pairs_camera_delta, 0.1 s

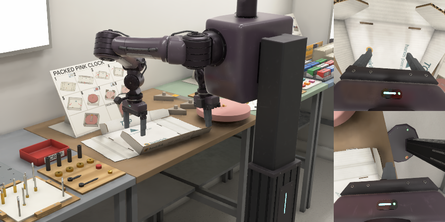R 174 54 2059, 10 97 21, 64 10 -76, 0. L -132 75 2035, -1 95 33, -65 -26 72, 100. Base. Camera 802, 1 -94 -33

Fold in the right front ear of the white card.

R: position x=-1 y=+23 z=+7 rotation rx=-0.5 ry=+0.0 rz=+0.0 | L: position x=-1 y=+21 z=+7 rotation rx=+0.4 ry=+0.5 rz=+0.1 | base forward=+0 left=+0 turn_left=+0.0
